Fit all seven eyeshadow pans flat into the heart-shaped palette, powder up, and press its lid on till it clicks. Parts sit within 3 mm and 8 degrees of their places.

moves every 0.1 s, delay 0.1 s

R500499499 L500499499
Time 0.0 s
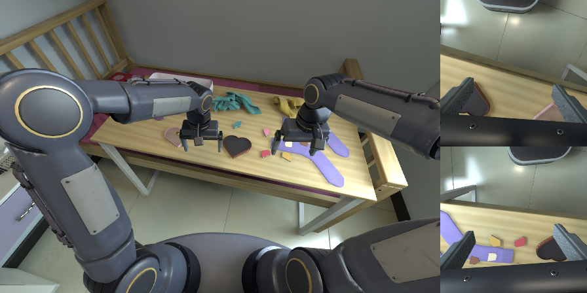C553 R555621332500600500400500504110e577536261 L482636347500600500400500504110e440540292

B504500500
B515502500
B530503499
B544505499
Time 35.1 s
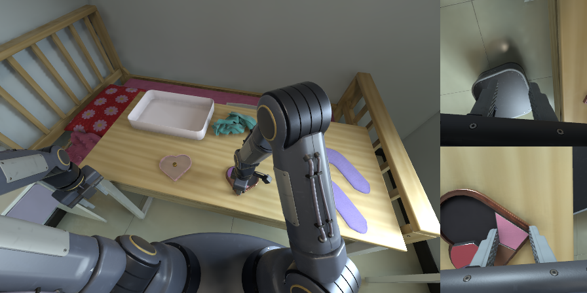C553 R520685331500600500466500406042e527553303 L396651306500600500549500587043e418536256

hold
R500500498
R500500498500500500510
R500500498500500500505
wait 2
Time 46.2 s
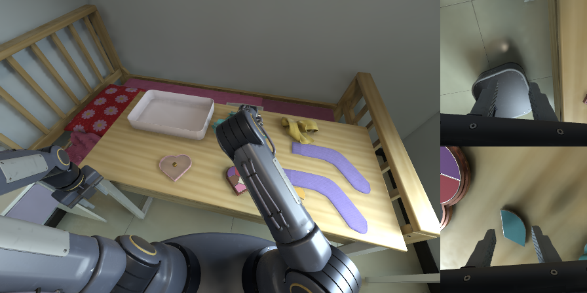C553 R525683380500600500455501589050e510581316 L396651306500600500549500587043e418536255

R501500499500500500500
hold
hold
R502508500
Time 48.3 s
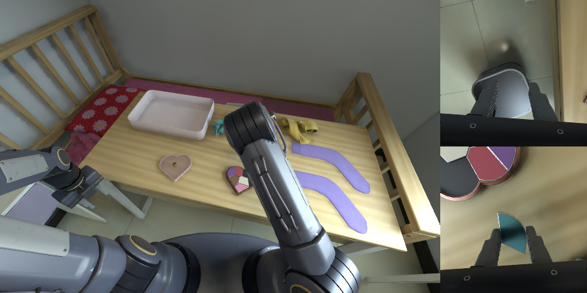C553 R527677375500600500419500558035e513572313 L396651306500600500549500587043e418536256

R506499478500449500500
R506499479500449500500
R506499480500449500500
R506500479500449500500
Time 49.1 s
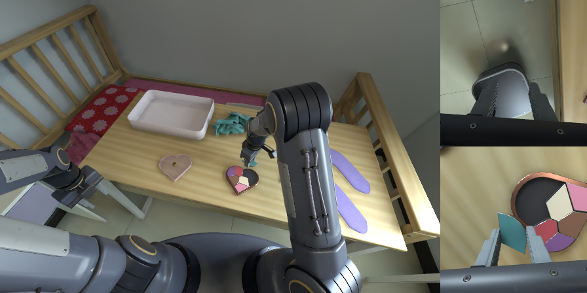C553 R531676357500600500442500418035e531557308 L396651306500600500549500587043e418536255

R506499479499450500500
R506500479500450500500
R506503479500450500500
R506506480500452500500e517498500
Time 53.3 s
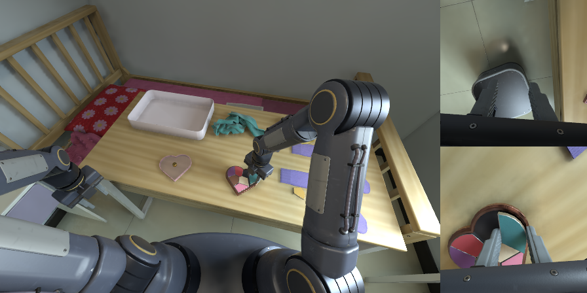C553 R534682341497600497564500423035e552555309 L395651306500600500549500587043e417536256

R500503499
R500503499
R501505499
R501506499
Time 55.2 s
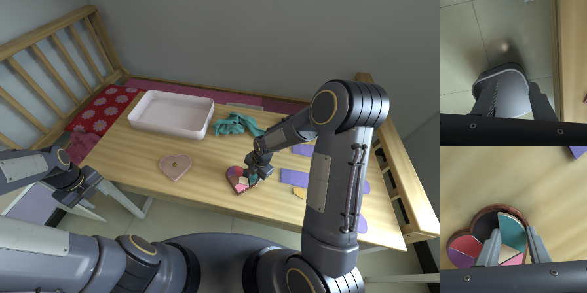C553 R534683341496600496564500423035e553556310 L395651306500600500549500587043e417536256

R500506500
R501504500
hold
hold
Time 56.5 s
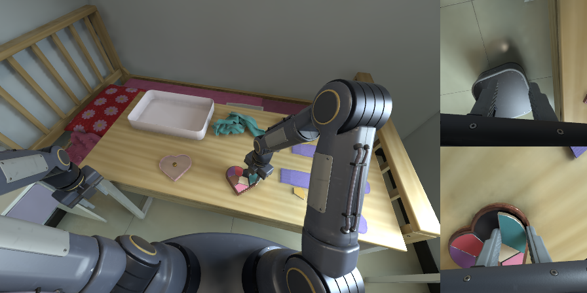C553 R534682341495600496564500423035e554555309 L396651306500600500549500587043e417536256

R500503499
R500503499
R501504499
hold
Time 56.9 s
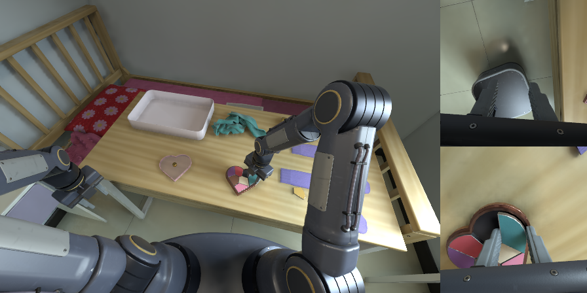C553 R534684341492600495564501423035e556557311 L395651306500600500549500587043e417536256

R502501499
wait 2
R501500499
R501499499500500501510
R501499499500500501505
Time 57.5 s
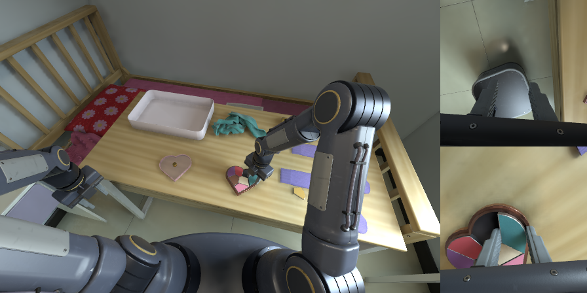C553 R534685341492600495563501423035e556557311 L396651306500600500549500587043e417536256

hold
hold
hold
hold
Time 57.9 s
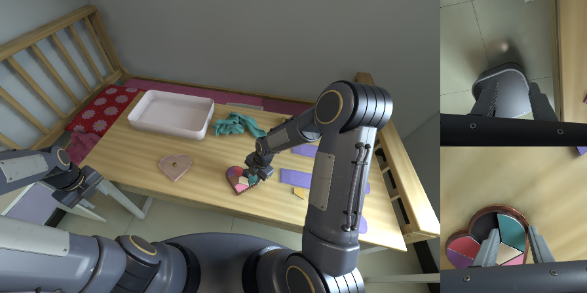C553 R534685341492600495564501423040e556557311 L395651306500600500549500587043e417536256

R500498499
R500493499
R502486499500502500500
R512480496500510499500e501485484
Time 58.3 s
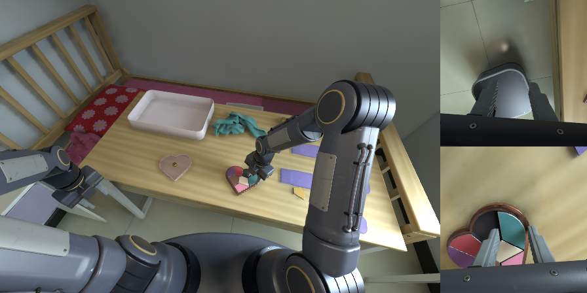C553 R534684341492600495563501423040e557557310 L395651306500600500549500587043e417536256

R525478492499519498517
R540486488499531497500
R553494485499542496500
R558499484499546495500
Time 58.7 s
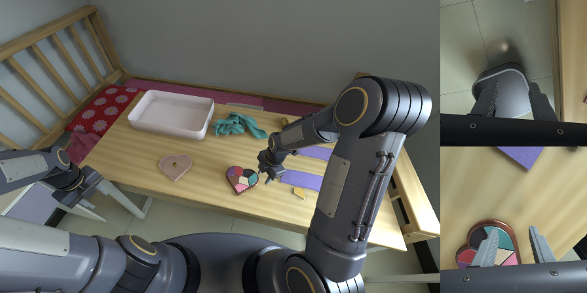C553 R547676337494600497532499405049e559550302 L396651306500600500549500587043e418536256

R558500484499546496500
R558503483500546496500
R555508483501544496500
R546515486501537497500e510509508
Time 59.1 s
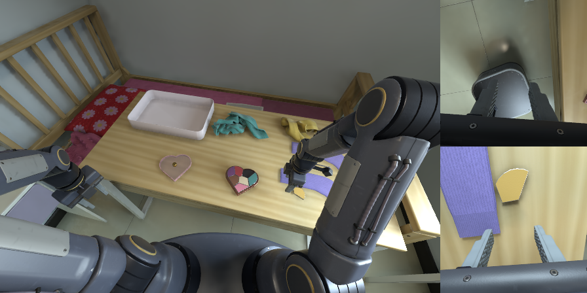C553 R571677331498600499465498406057e565547298 L395651306500600500549500587043e417536256

R533519490501526498500
R518513495500513499500
hold
R500499499500500500500
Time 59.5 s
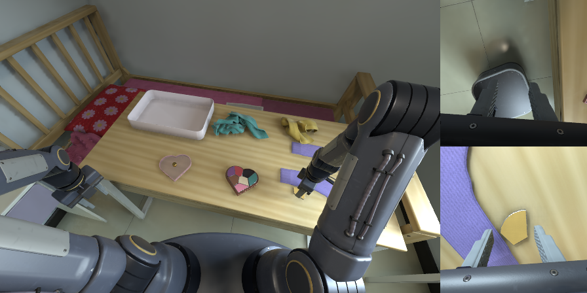C553 R583683327500600500437500423057e569551301 L395651306500600500549500587043e417536256

hold
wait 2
R500500500
R499500500
hold
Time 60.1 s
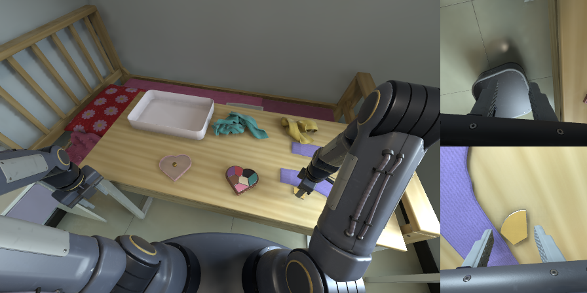C553 R583683327500600500437500423057e569551301 L395651306500600500549500587043e417536256

hold
hold
R501507499
R501513499500499500500
R500511499
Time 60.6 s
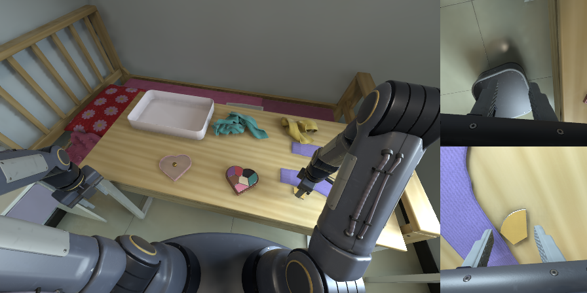C553 R583684328500600500437500423057e570552302 L395651306500600500549500587043e417536256

R500505500501500500483
hold
R500500499500500500500
hold
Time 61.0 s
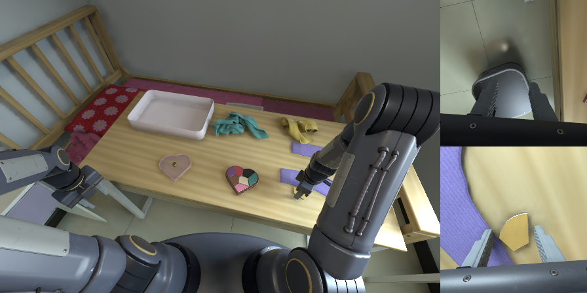C553 R583687327500600500437500422057e571555304 L395651306500600500549500587043e417536256

hold
hold
R501498499
R500493499500500500497
R498487500500499500497
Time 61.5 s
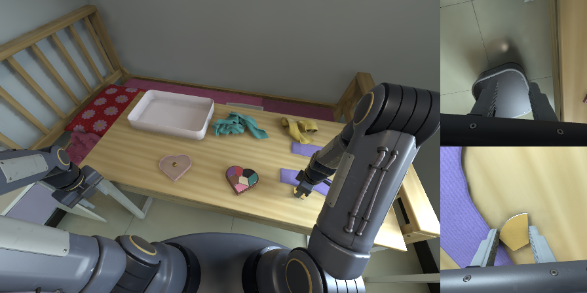C553 R583687327500600500437500422042e571554304 L395651306500600500549500587043e417536256

R490477503500492500500
R479471508500484500500
R464478513500475500500
R454489518500468500500
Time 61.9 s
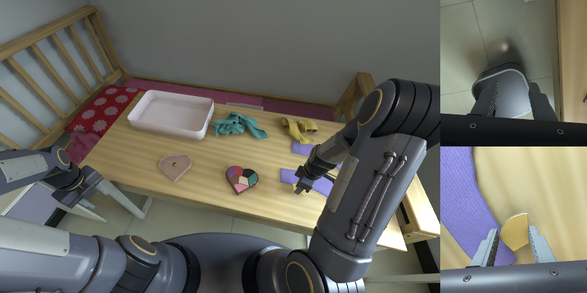C553 R578678329500600500447500415042e566549299 L395651306500600500549500587043e417536256

R449497520500464500500
R449499520500464500500e476504510
R449500519501464500500
R448500520501463500500
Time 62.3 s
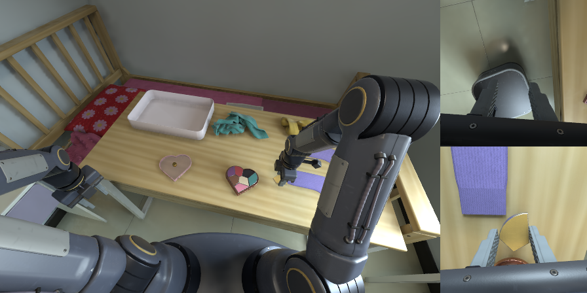C553 R558676338500600500494500400042e557548300 L395651306500600500549500587043e417536256

R450502519500464500500
R452506519500465501500
R460513516500471501500
R471517511500480500500
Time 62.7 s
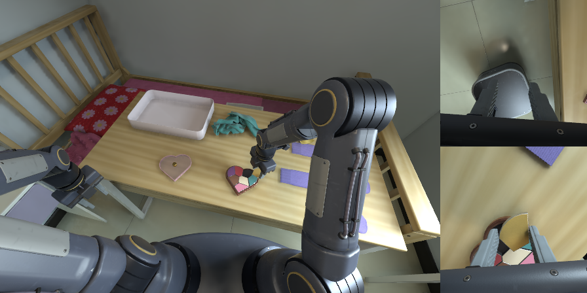C553 R537677346500600500546500411042e549552306 L396651306500600500549500587043e418536256

R485512505500490500500
hold
hold
R502499499501500501500
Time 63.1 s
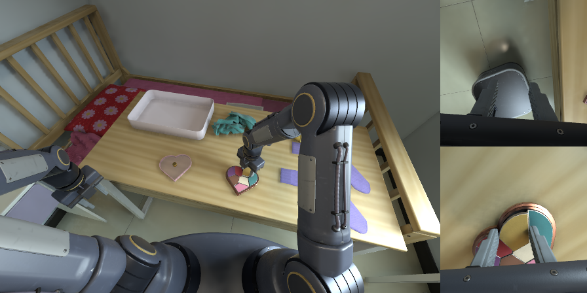C553 R528682349500600500562499421042e545557311 L396651306500600500549500587043e418536255

hold
R501500499
hold
hold
hold
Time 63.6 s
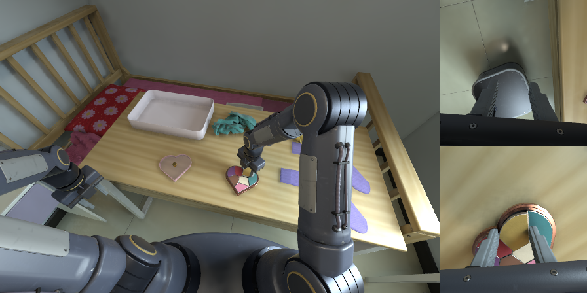C553 R529682350500600500562501422042e546557311 L396651306500600500549500587043e418536255

hold
R501499499
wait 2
R501500499
hold
R502501500
R502502501
R501503501
R500502499
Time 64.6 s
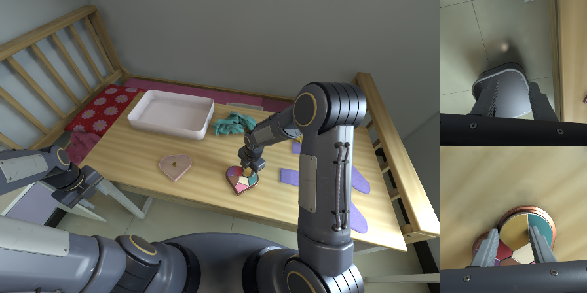C553 R529683350500600500562500421042e546557311 L396651306500600500549500587043e418536255

R499501497
hold
hold
R501500499
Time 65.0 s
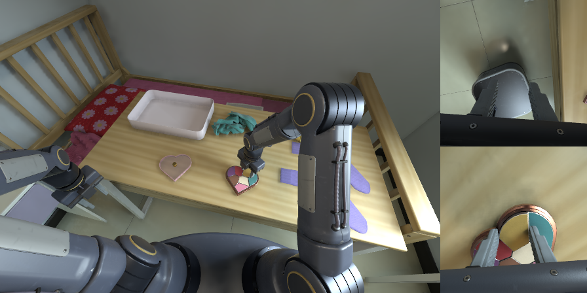C553 R529683349500600500562501421042e546558312 L396651306500600500549500587043e418536255

R501501499
R501502499
hold
hold
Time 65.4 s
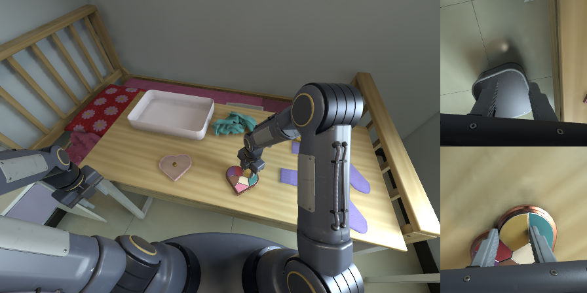C553 R529684349500600500562500421042e546558312 L396651306500600500549500587043e418536255

R500500499500500500505
hold
hold
R500500499500500500500
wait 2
R501498499
R501489499
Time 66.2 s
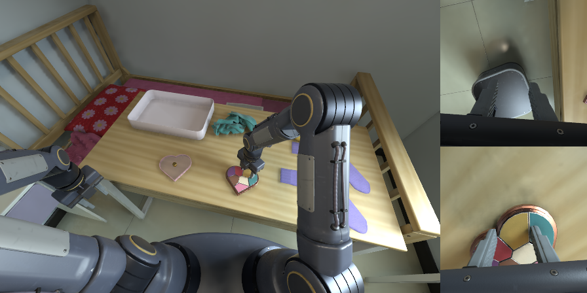C553 R529684349500600500562500422047e545558312 L396651306500600500549500587043e418536255

R501481499
R500484499
hold
hold
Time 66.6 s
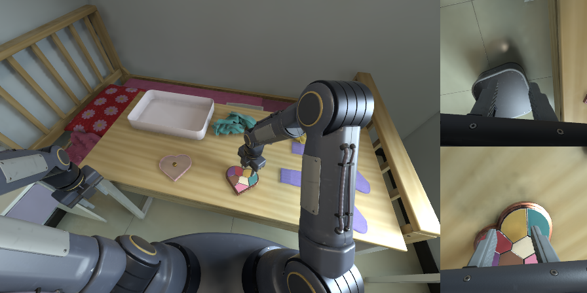C553 R529679349500600500562500422047e547555309 L396651306500600500549500587043e418536256

hold
R489494501e490498498
R476489502
R460491504
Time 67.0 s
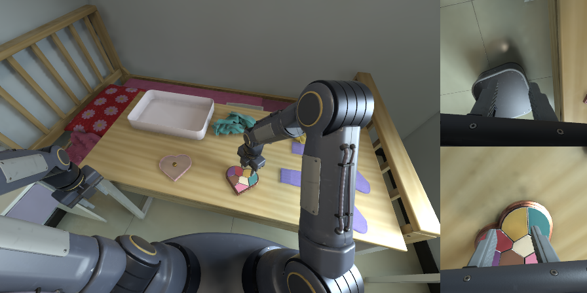C553 R528679349500600500562500421047e545555309 L395651306500600500549500587043e418536255

R450497506500500500491
R444499506
R444499506
R444499506
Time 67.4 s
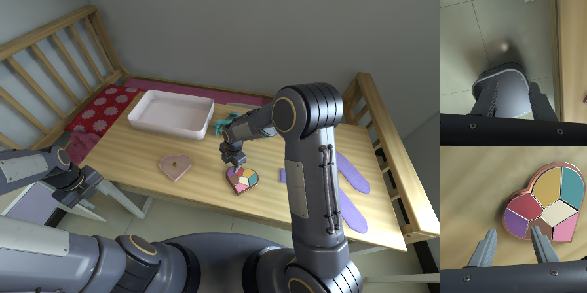C553 R507676352500600500562500422047e533557309 L396651306500600500549500587043e418536255

R445500506e464516500
R444500506
R443499506
R444499506
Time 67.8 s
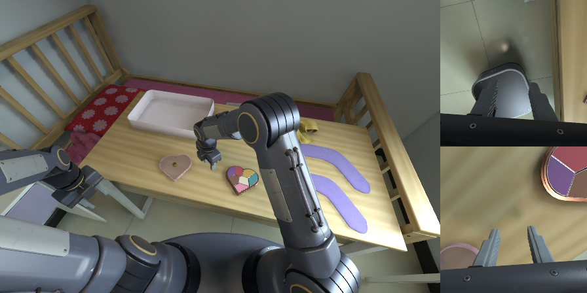C553 R483676355500600500562500422038e518564310 L396651306500600500549500587043e418536255

R445500506
R445501505
R447501505
R456503505
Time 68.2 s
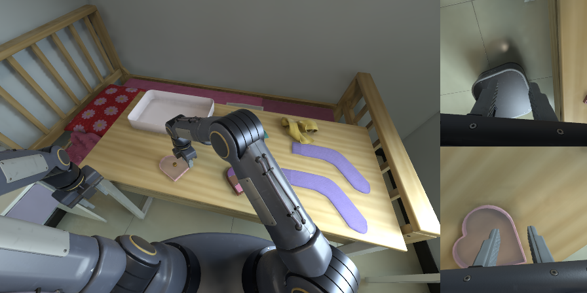C553 R459676358500600500562499422038e505576310 L396651306500600500549500587043e418536255

R469505503
R485503502
R495500500
hold
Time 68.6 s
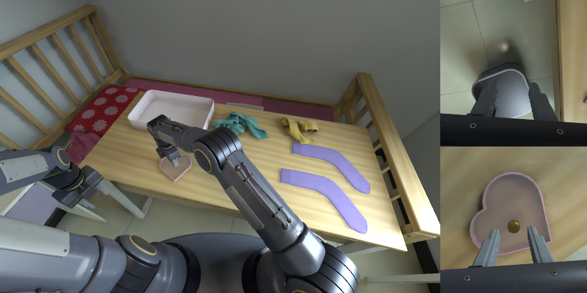C553 R445678360500600500562499422038e497588310 L396651306500600500549500587043e418536255

hold
R503512500
R505523500
R505519499
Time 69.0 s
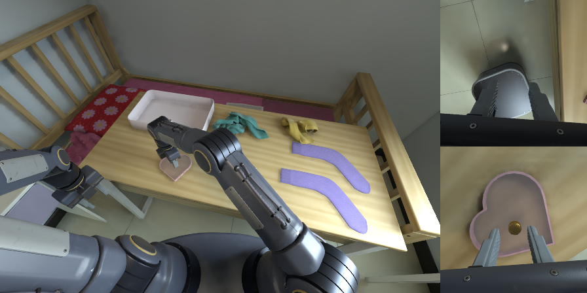C553 R445682360500600500562500421038e496588310 L396651306500600500549500587043e418536255

R502507499500500500471
R501501499
hold
hold
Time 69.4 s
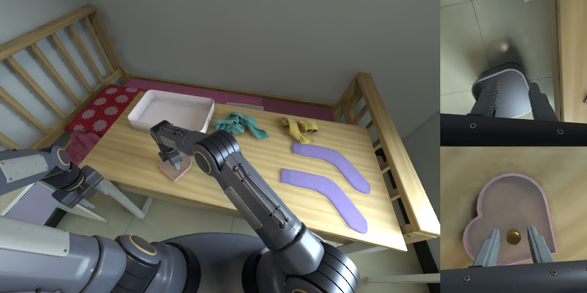C553 R446685360500600500562500421038e496591311 L396651306500600500549500587043e418536255

hold
hold
R501498499
R501493499
R503486499
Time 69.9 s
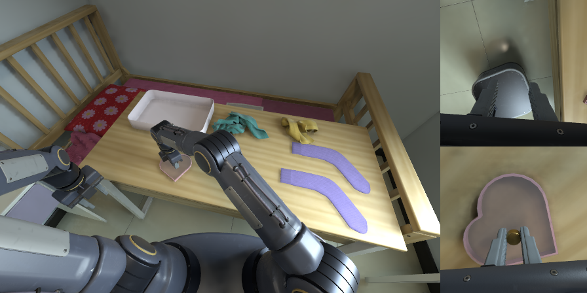C553 R446685360500600500562500421018e496591311 L396651306500600500549500587043e418536255

R513476496501502500500
R526470493501504500500e515459491
R543476489501506500500
R554489486501507500500
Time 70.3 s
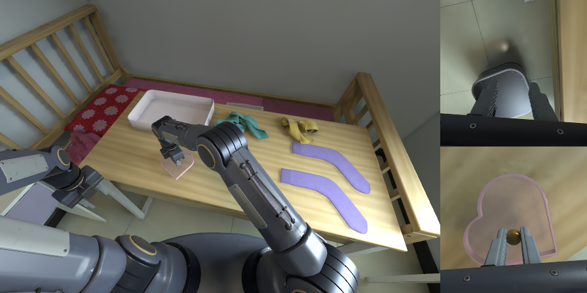C553 R451677359500600501560501420018e500580309 L396651306500600500549500587043e418536255

R561496485501508499500
R562499485501508499500
R561500485501508499500
R560499484501508500500e527476492
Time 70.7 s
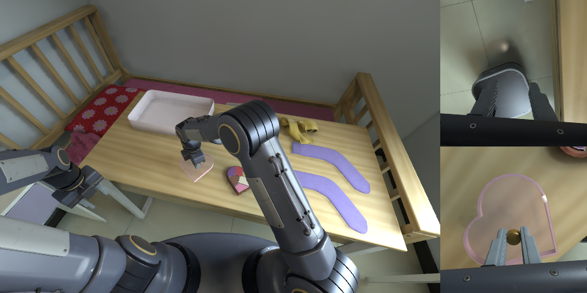C553 R475674353500600503550502414018e513563306 L396651306500600500549500587043e418536255

R562499485501508500500
R560500485501508500500
R560502485501508499500
R558505485501508499500
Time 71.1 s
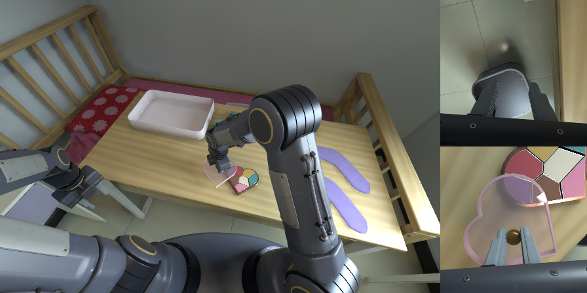C553 R500674347500600505540504408018e525554303 L396651306500600500549500587043e418536256

R548511487501507500500
R535514491501505500500
R520510495
hold
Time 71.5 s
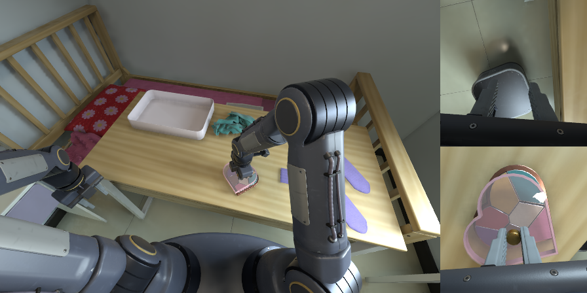C553 R520678342501600506530505405018e534551303 L395651306500600500549500587043e417536256

hold
hold
hold
R501501499
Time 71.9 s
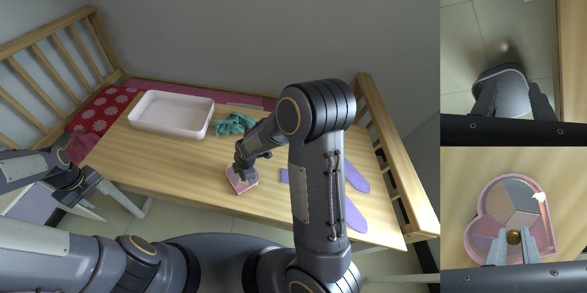C553 R522679342502600506530505405018e535551304 L396651306500600500549500587043e418536256

R501503499
R501504499
R500504500
R501502502
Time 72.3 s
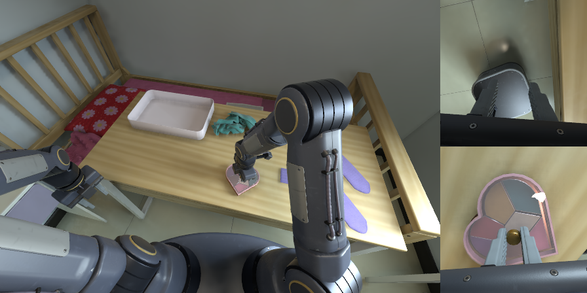C553 R522680341502600506530505405018e535552304 L396651306500600500549500587043e418536256

R502501503
R502502502498500501500
R501503501497500501500
R501503500497500501500
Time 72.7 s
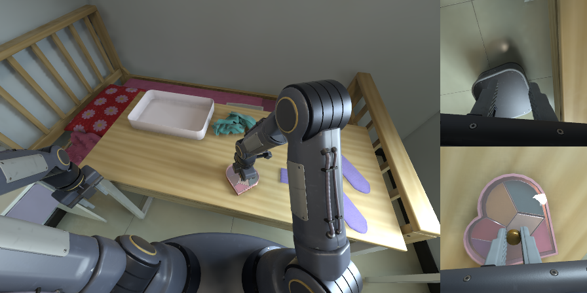C553 R522682343501600504530503405018e536554306 L396651306500600500549500587043e418536256

R501502499497500501500
hold
hold
hold
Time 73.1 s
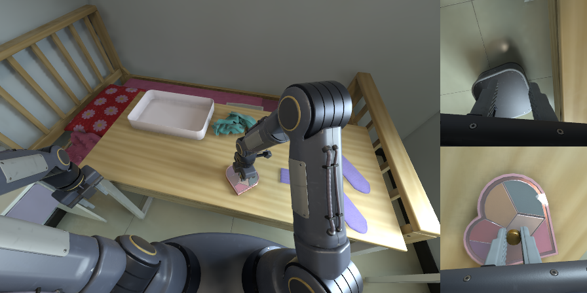C553 R522683342500600500530500405018e538555308 L396651306500600500549500587043e418536256

R501503500
R501505500
R501507499
R501510499
R501512499
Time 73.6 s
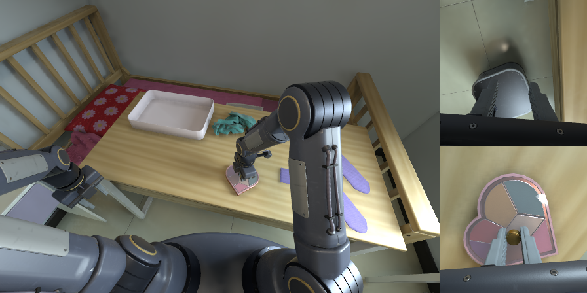C553 R522683343500600500530500405018e538555309 L396651306500600500549500587043e417536256

R501513499
hold
hold
R501509500
R501505500e494503501
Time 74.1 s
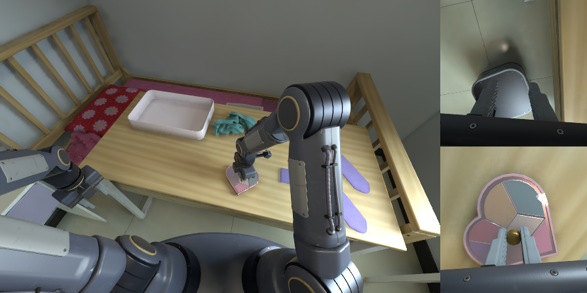C553 R522683343500600500530500405018e538556310 L396651306500600500549500587043e417536256

R501502500e495501500
R501499500
R501498500
hold
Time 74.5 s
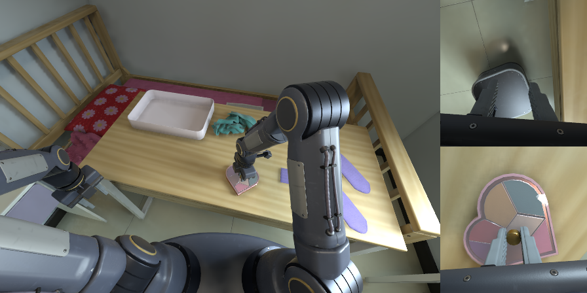C553 R522683342500600500530500405018e537555308 L396651306500600500549500587043e418536256

hold
R501499499
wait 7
R501499499500500500518
hold
hold
hold
hold
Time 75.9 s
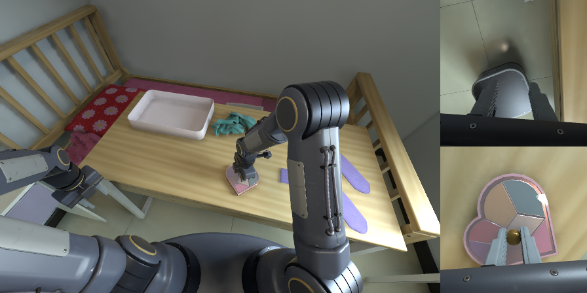C553 R522683342500600500530500405018e537555308 L396651306500600500549500587043e418536255

hold
R500498499
R501489500
R501479499
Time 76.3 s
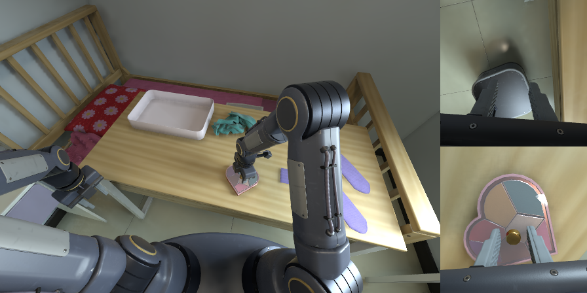C553 R522682342500600500530500405036e537555308 L396651306500600500549500587043e418536255

R502474494
R504471489
R506461483
R506455480
